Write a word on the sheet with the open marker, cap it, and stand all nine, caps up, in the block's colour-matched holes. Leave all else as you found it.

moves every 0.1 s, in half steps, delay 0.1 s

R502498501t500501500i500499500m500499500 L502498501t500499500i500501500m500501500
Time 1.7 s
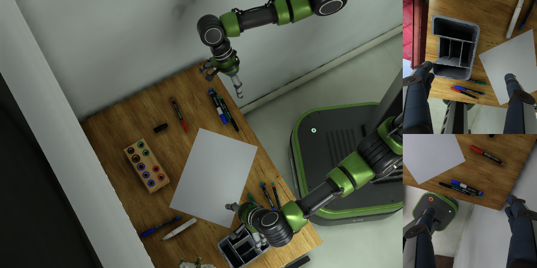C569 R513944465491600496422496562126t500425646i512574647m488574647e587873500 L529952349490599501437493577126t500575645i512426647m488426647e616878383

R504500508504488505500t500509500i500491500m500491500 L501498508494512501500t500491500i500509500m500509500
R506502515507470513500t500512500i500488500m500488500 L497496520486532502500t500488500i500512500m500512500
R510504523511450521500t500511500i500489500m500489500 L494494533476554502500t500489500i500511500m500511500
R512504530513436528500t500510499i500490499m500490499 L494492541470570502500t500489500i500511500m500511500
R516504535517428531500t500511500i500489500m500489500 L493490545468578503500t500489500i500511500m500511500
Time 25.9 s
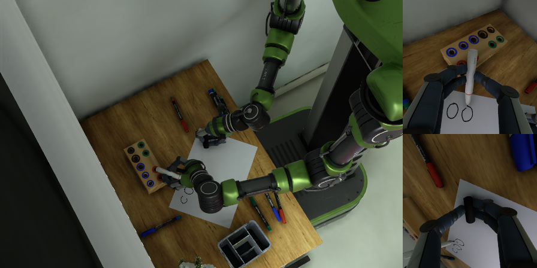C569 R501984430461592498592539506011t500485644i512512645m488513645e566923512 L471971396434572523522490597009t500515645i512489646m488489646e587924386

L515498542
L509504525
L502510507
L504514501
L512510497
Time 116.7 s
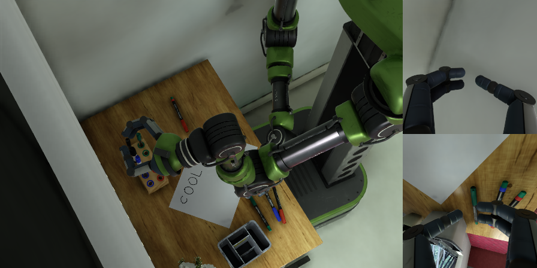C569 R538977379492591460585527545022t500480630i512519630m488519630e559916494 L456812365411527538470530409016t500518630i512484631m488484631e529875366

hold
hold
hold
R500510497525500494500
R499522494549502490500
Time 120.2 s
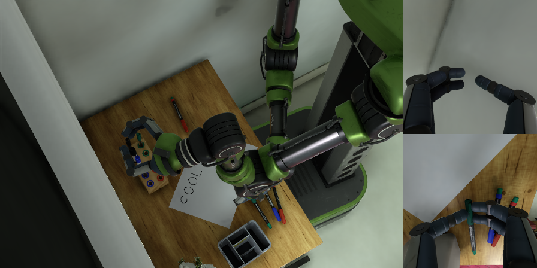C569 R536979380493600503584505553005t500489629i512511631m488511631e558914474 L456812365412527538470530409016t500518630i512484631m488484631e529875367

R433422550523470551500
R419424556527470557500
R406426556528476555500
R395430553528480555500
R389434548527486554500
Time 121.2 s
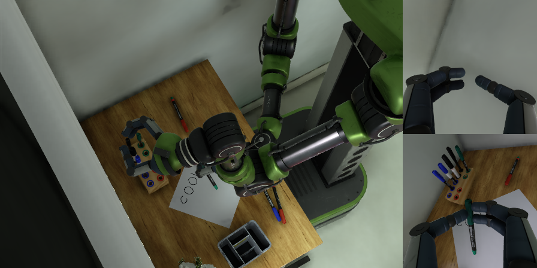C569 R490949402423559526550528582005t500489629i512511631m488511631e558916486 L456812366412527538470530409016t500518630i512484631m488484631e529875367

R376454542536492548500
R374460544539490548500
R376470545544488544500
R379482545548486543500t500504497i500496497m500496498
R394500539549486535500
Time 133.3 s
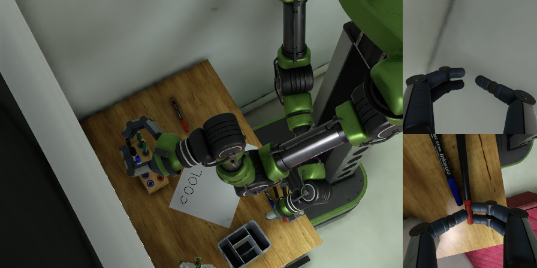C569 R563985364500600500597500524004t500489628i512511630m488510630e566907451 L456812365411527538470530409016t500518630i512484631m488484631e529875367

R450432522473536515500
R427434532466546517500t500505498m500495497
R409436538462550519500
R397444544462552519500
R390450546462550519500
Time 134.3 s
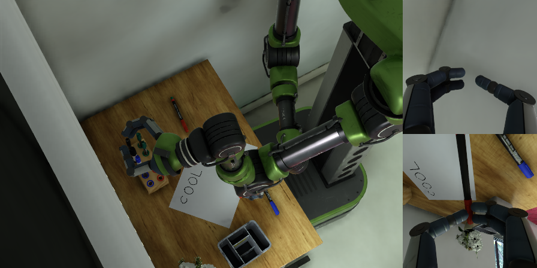C569 R523960380464586464587518454004t500489628i512510631m488510631e559915479 L456812365412527538470530409016t500518630i512484631m488484631e529875367

R383470559468542518500
R383470559468542518500
R384470561468540518500
R384470561468540518500
R385470563468540518500
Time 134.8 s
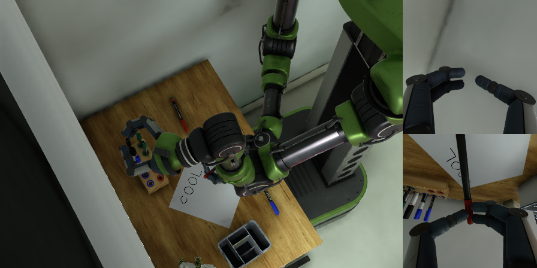C569 R497954392441570460566513426004t500489628i512510631m488510631e558916487 L456812366412527538470530409016t500518630i512484631m488484631e529875367

R389470561468538518500
R396472558471536518500
R416476549476530514500
R438482538481522511500
R466488521489512507500i500494497m500494497
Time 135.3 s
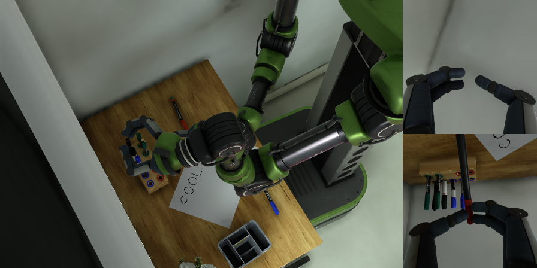C569 R475948403425555463545502411004t500489628i512510631m488510631e558916488 L456812366412527538470530409016t500518630i512484631m488484631e529875367

hold
hold
hold
hold
hold
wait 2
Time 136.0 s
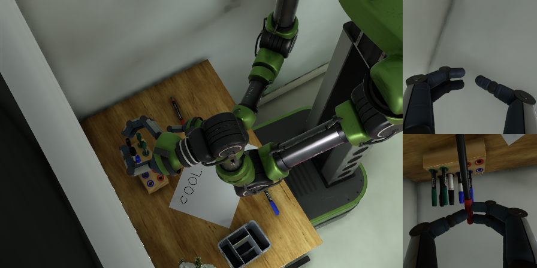C569 R471947406421551465540499408004t500489628i512510631m488510631e558916488 L456812366412527538470530409016t500518630i512484631m488484631e529875367

hold
R492492497495502509500
R482486491491502521500
R465476483483504538500t500504499i500494496m500494496
R453474479478504551500
R449482478474500559500
R455498480476496557500
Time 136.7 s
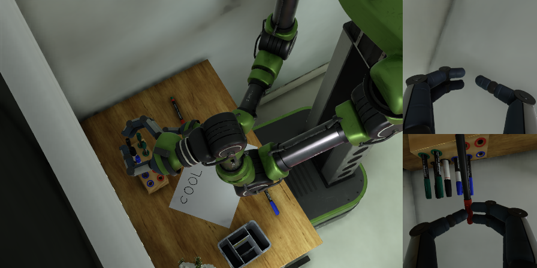C569 R464942403411528463538499408004t500488629i512510631m488510631e556915484 L456812366411527538470530409016t500518630i512484631m488484631e529875367

R473516486482496539500
R489522494
R500518500
hold
hold
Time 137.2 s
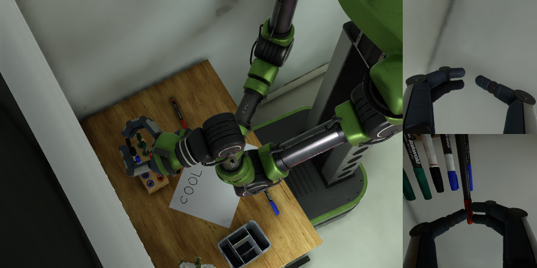C569 R459945401408504460540499408004t500488629i512510630m488510631e554915480 L456812366412527538470530409016t500518630i512484631m488484631e529875367

hold
hold
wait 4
R503504502
R503510502500498503500
R503512502
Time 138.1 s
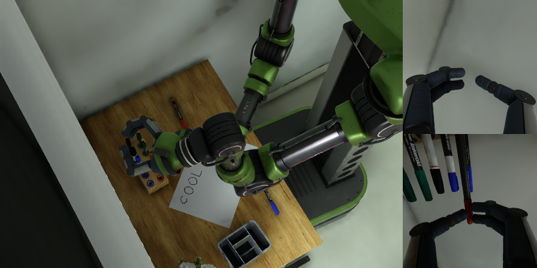C569 R459945401408504460540499408004t500488629i512510630m488510631e554915480 L456812366412527538470530409016t500518630i512484631m488484631e529875367

R502510501
R502508501
R502508501
hold
hold
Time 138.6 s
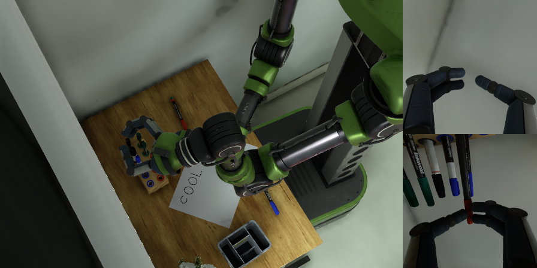C569 R459948401409503459541499409004t500488629i512510630m488510631e553915480 L456812366412527538470530409016t500518630i512484631m488484631e529875367

hold
R502512501
R502526501
R502538501
R502542501
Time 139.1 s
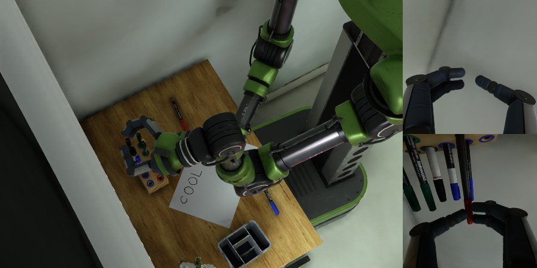C569 R459952401409503459541499409004t500488629i512510630m488510630e553915478 L456812366411527538470530409016t500518630i512484631m488484631e529875367

R502536501
R502528501
hold
hold
hold
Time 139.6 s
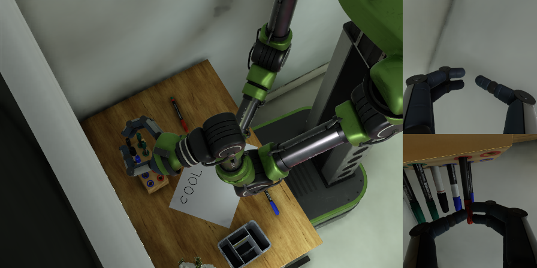C569 R459957401409503459541499409004t500488629i512510630m488510630e551914475 L456812366411527538470530409016t500518630i512484631m488484631e529875367

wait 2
Rt500503499i500497499m500497499
Rt500500499i500499500m500499500
Rt500498500i500502500m500502500
Rt500497500i500503500m500503500
Rt500496500i500505500m500505500
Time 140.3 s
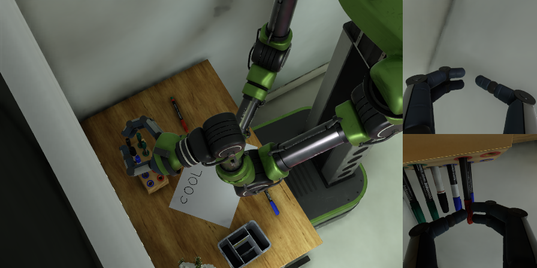C569 R459957401409503459541499409007t500487629i512511631m488511631e551914476 L456812366412527538470530409016t500518630i512484631m488484631e529875367

Ri500505500m500505500
R502498501
Rt500499500
R508496503
R518490509
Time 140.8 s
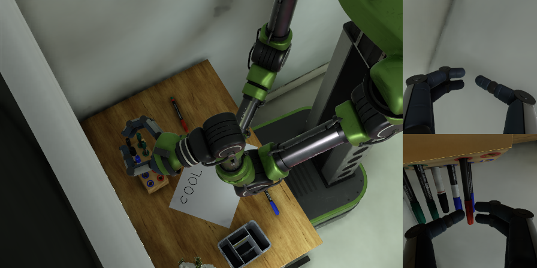C569 R459957401409503459541499409016t500483629i512516631m488516631e551914476 L456812366411527538470530409016t500518630i512484631m488484631e529875367

R532484515
R541480519498502499500
R555482515491506493500
R570486504476512479500
R587494492463518466500
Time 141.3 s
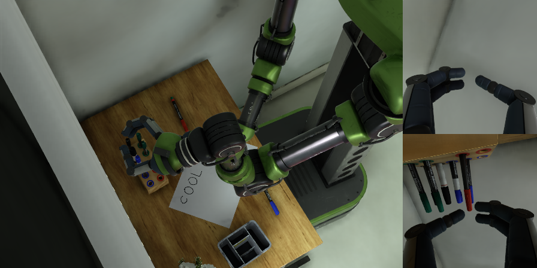C569 R469954404408505462538493408016t500483629i512516631m488516631e556915482 L456812366412527538470530409016t500518630i512484631m488484631e529875367

R602500480456520453500
R610506469455522447500
R615508463456520443500
R616510459458520440500
R616512456462518438500
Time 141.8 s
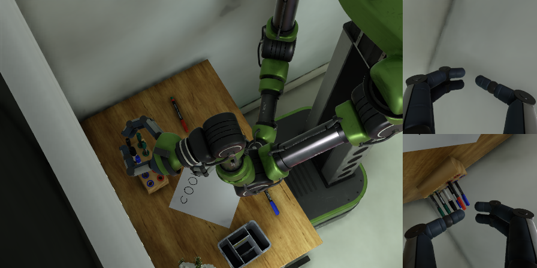C569 R489955399408527470516456412016t500483629i512516631m488516631e557915483 L456812366411527538470530409016t500518630i512484631m488484631e529875367

R615514453464518436500
R615514453466516436500
R614516452469516435500
R612516451470516434500
R611516452472518432500
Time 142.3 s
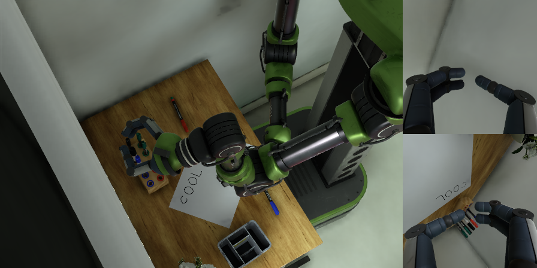C569 R517960387428562470475436428016t500483629i512516631m488516631e558915478 L456812366411527538470530409016t500518630i512484631m488484631e529875367

R611518452476518430500
R608520452477518429500
R604524454478518427500
R599528458479522426500
R592532463482524425500
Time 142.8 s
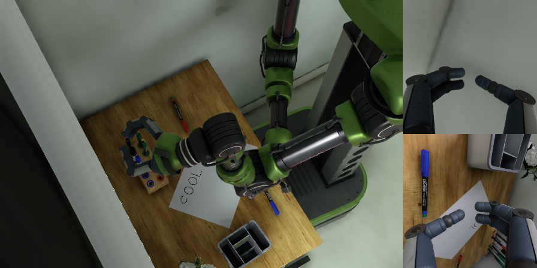C569 R541966377462586465435448445016t500483629i512516631m488516631e558914473 L456812365411527538470530409016t500518630i512484631m488484631e529875367

R583540468484526426500
R571546474487528429500
R552546482489524443500
R527542491493516464500
R510532497
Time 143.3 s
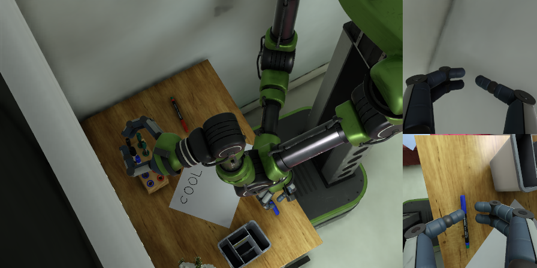C569 R556975371497592460410480462016t500483629i512516631m488516631e556914472 L456812365411527538470530409016t500518630i512484631m488484631e529875367

R503518500
hold
hold
hold
R500500503
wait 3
R501510498526500500500t500496500i500504500m500504500
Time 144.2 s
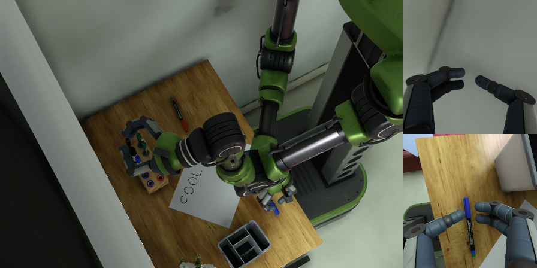C569 R556977371499591459409482463016t500483629i512516631m488516631e556914472 L456812365411527538470530409016t500518630i512484631m488484631e529875367

R501522496550498498500
R501530493562498498500i500503500m500503500
R501532496557498499500
R503532500541498499500
R503530502526500500500
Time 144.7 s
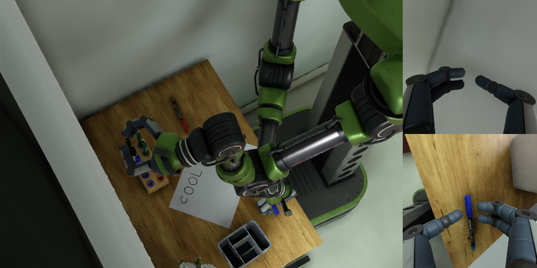C569 R556983371500600492409497458023t500479629i512520631m488520631e553906450 L456812365411527538470530409016t500518630i512484631m488484631e529875367

R502528504
R500520503
R500512503
hold
hold
